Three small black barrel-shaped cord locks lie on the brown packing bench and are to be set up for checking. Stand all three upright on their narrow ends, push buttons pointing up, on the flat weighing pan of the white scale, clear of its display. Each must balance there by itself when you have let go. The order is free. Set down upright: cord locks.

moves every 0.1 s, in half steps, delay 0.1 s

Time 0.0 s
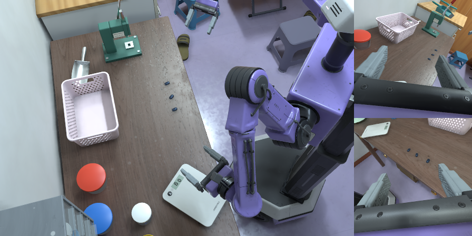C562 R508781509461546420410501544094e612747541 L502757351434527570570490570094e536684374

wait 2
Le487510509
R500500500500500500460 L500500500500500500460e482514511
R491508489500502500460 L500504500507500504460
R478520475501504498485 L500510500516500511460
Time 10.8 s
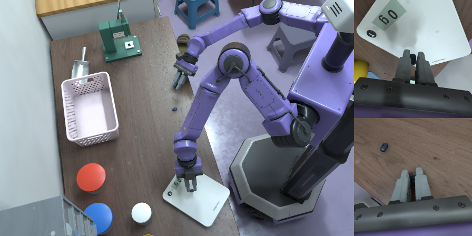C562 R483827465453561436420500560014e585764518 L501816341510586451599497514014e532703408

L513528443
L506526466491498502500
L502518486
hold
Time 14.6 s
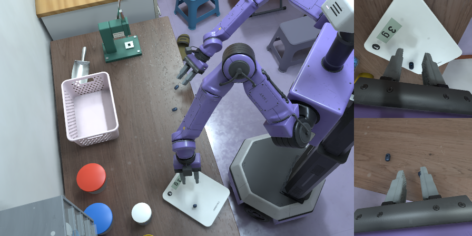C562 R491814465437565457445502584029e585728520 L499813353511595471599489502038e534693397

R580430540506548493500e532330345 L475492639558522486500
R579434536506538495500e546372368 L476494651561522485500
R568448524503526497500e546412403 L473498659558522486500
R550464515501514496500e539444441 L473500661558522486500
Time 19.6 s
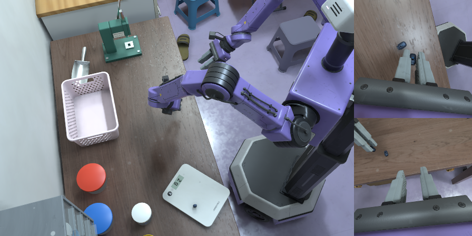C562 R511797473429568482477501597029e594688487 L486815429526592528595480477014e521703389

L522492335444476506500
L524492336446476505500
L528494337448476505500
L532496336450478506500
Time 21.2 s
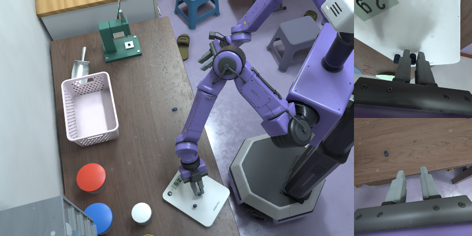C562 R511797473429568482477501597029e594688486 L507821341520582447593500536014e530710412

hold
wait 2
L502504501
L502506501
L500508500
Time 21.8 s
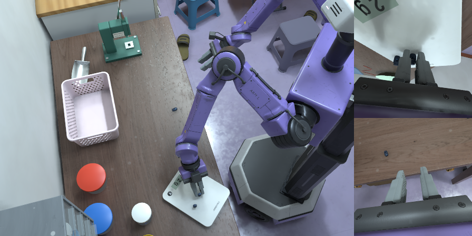C562 R511797473429568482477501597029e594688486 L507822341520582447593500536014e529711412

L500506500
hold
hold
hold
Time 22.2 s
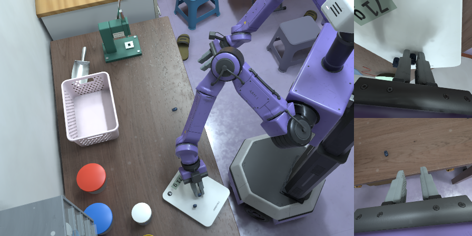C562 R511797473429568482477501597029e594688486 L507823341520582447593500536014e529712412

L500500500500500500516
hold
hold
hold
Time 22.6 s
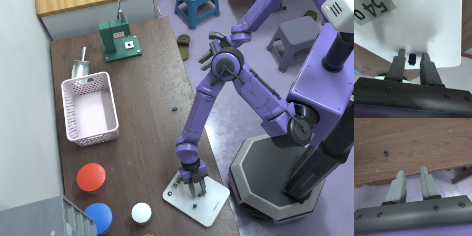C562 R511797473429568482477501597029e594688486 L507823341520582447593500536030e529712412

hold
hold
L499486502
L498470508502502501500
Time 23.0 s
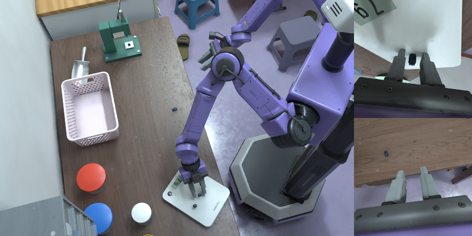C562 R512797473429568482477501597029e594688486 L507823341520582447593500536030e529712412

L495456517503510497500e526458495
L493454525507518492508e527446485
L491462531513532485500
L491472529519544479500
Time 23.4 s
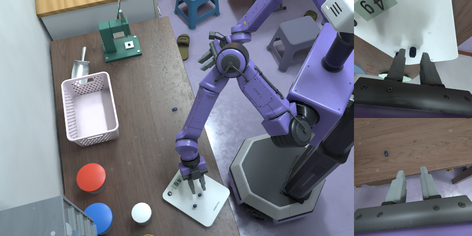C562 R512797473429568482477501597029e594688486 L507817344519583448595498531037e532706411

L491480529522554475500
L491482529523558473500
L491484531520558475500
L491486531520558475500
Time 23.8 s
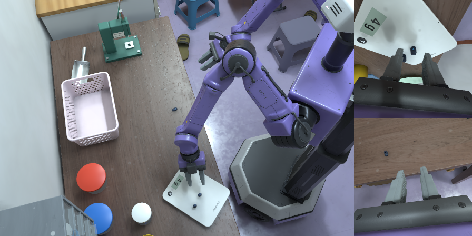C562 R511797473429568482477501597029e594688486 L505812349516587452598482501038e536697405

L490488533520558475500
L490490533520558475500
L490490534520558477500
L492490535520558477500
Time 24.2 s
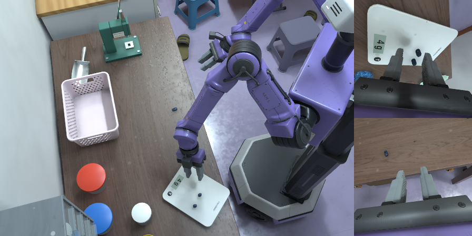C562 R511797473429568482477501597029e594688486 L503810355513590458588470464038e537691398

L489490536517558478500
L489492536517558478500
L489494536517560478500
L489494538519560479500e496484444
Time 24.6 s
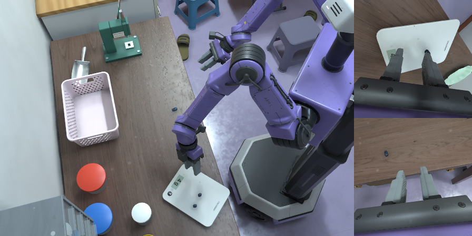C562 R512797473429568482477501597029e594688486 L502808361512592463565465432038e538687391

L488494540518560480500e496488444
L488494540518560482500
L488496540516560482500
L489496543516560482500
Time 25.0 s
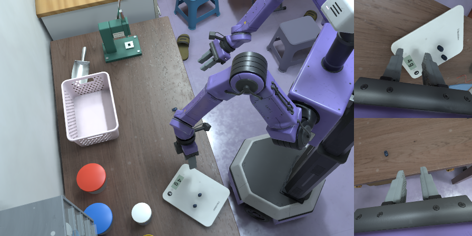C562 R511797473429568482477501597029e594688487 L500807368511595469531467411038e538684382

L487498542516562482500
L487498542515562484500
L487498544517562484500
L489498545517562484500
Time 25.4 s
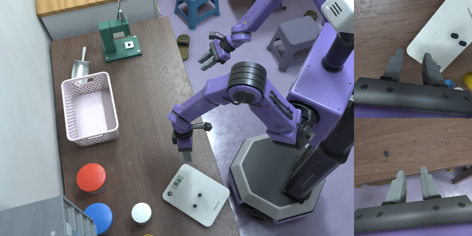C562 R511797473429568482477501597029e594688487 L497807375511596474492475404038e536684375

L488498547517562486500e478514454
L486500546517562486500
L486502546516562488500
L486502546516562488500
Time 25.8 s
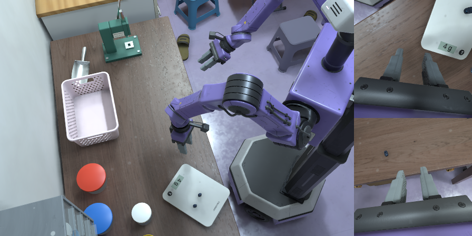C562 R512797473429568482477501597029e594688486 L495807383511597480454487412038e532686367

L488502548516562488500
L487502550516562490500
L487502550517562491500
L485504550517562491500
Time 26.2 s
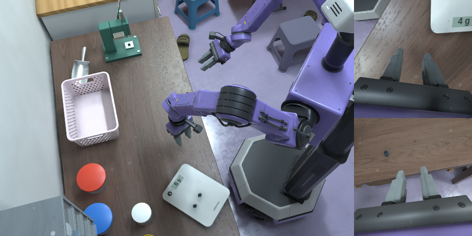C562 R512797473429568482477501597029e594688486 L493807392512598485424499435038e528690362

L487504550517562491500
L485506552517562493500e470538476
L486506552519562493500
L486506552519562493500
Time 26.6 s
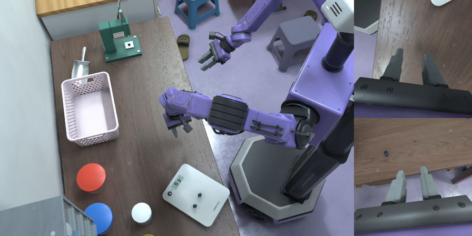C562 R511797473429568482477501597029e594688486 L490808401513599490405509469038e523696359

L486508552518562495500
L484508554520564496500
L486510554520564496500
L485510556520562496500
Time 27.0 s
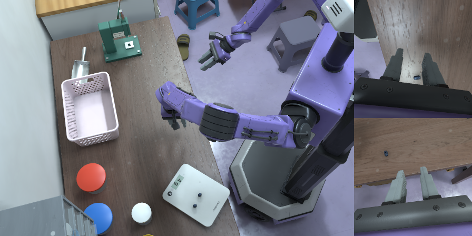C562 R512797473429568482477501597029e594688486 L488809410514599496401514508038e518703357

L486514554520562496500
L486514554521562498500
L486516554521562498500
L485518556523562499500
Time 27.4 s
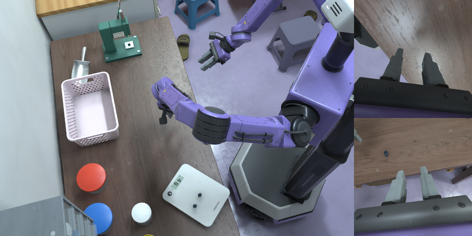C562 R511797473429568482477501597029e594688486 L485811420517599502412514546038e513711358

L485522556523562499500
L488526555523560499500e478558517
L489530551521552498500
L491534545517542499500
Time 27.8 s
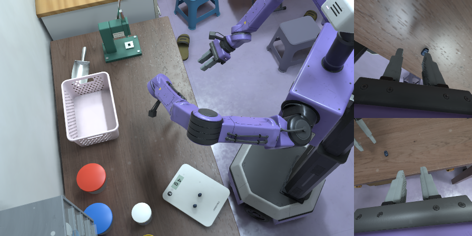C562 R512797473429568482477501597029e594688486 L483815429520598509436506577038e509720362

L494538536511526499500
L496538526506512502500
L500526515
hold
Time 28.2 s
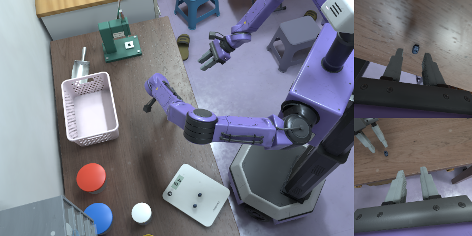C562 R511797473429568482477501597029e595688486 L482821436523597512453501588038e507728366

hold
L502502501500500500500
hold
hold
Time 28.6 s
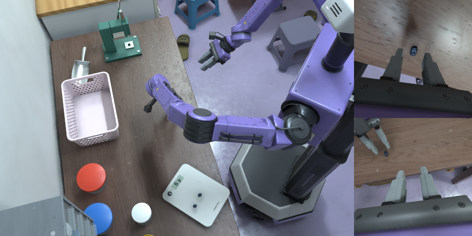C562 R512797473429568482477501597029e595688486 L482823437523597512453500588038e507728367

L500506500500502500500
L500512500500504500490
L501520502500504500500
L501522502500504500500
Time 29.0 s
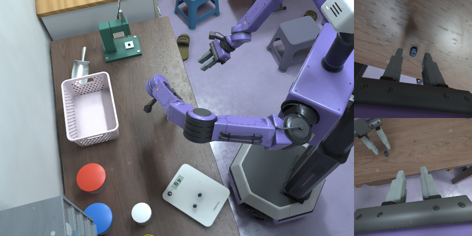C562 R512797473429568482477501597029e595688487 L482824437523597512454500589029e506729368

L501522502
L502518501500502500500
L502514501
hold
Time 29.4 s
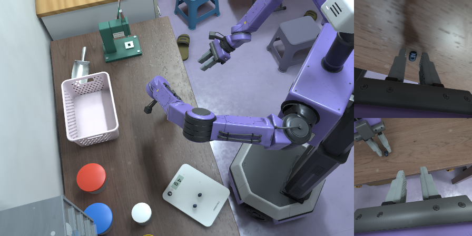C562 R511797473429568482477501597029e595688487 L482828437523597512455500589028e506731369

L500504500
hold
L500500500500500500481
hold
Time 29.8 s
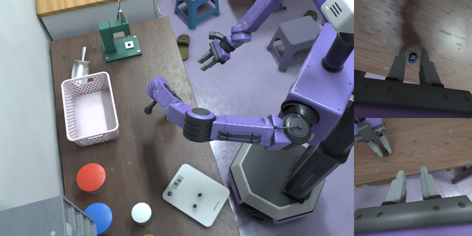C562 R511797473429568482477501597029e595688486 L482829437523597511455500590028e506732369

hold
hold
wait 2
L501488498497498503500
L501476496492496506500
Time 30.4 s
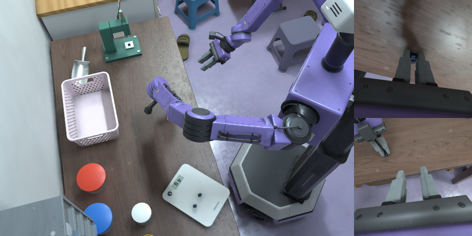C562 R511797473429568482477501597029e595688487 L482829437523597511455500589014e506732369

L503466489481488513500
L508464481470482518500
L512464468459476525500
L513466456454474528500e527428548
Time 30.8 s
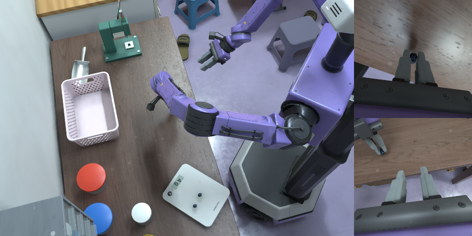C562 R511797473429568482477501597029e595688487 L483823435515599501448507585014e507725371

L515470442451472531500e533430551
L518472432450470533500e536436555
L520474420449470533500
L522476411449470533500
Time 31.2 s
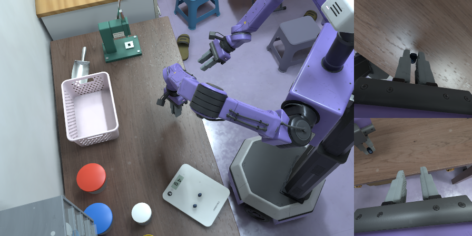C562 R511797473429568482477501597029e594688486 L486818425498597474432518571014e513713379

L527478404449470531500
L529482396449470533500
L529484388449470533500
L532486380449470533500
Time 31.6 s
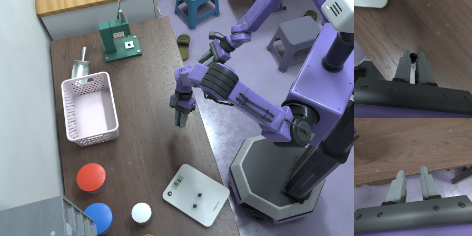C562 R511797473429568482477501597029e594688486 L490815408488583446417521552014e520704390

L533488374449470531500e530502559
L537492369449470531500e524516559
L539500363449470531500e516532559
L540504360450470533500e507548561
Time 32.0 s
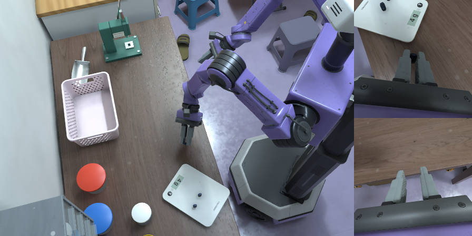C562 R512797473429568482477501597029e594688486 L496813386486560421406517530014e526703400

L537512369453472530500
L532518384459476525500
L525526409467482519500
L521530431475486515500
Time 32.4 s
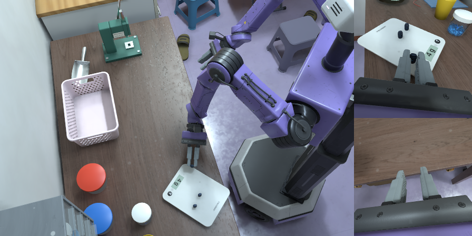C562 R512797473429568482477501597029e594688486 L501815364491535407401505511014e526713410

L514530458484492510500
L509524478
L502516492
hold
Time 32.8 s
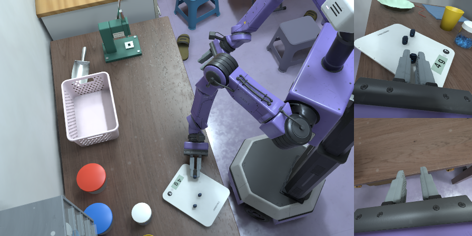C562 R511797473429568482477501597029e594688486 L504820357494526404400500506014e525723413

hold
hold
L500502500
L500506500
L500508500
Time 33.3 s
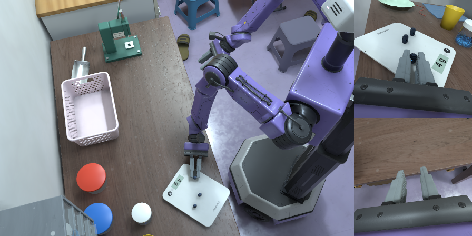C562 R512797473429568482477501597029e594688486 L504821356494526404400500506014e524724414

hold
hold
hold
L500502500500500500515
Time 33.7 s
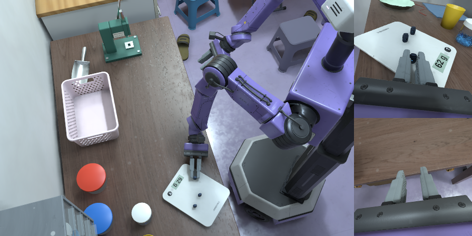C562 R512797473429568482477501597029e594688486 L504821356494526404400500506014e524725414

hold
hold
hold
hold
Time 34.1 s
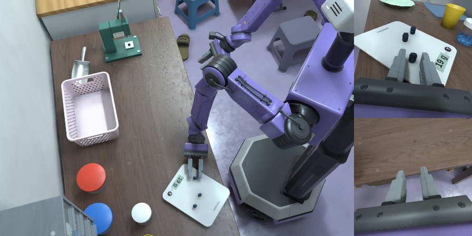C562 R511797473429568482477501597029e594688486 L504822356494526404400500506029e524726414

hold
R500500500500500500540 L501484504
R500500500500500500540 L501468511502502501500e508466494
R500500500500500500540 L499452518503514497500e512442487
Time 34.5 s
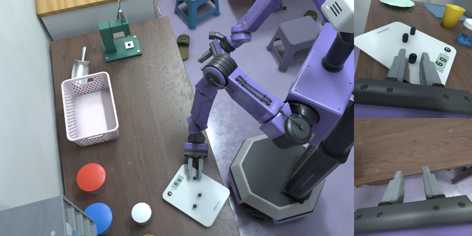C562 R511797473429568482477501597052e594688486 L504821357494526404400500506029e524725414

R502500501500500500512 L495446524507528492540e517428478
L490444534510544486540e530418482
L482444547513556485540e543412483
R500498500 L473442563513562483512e551410482
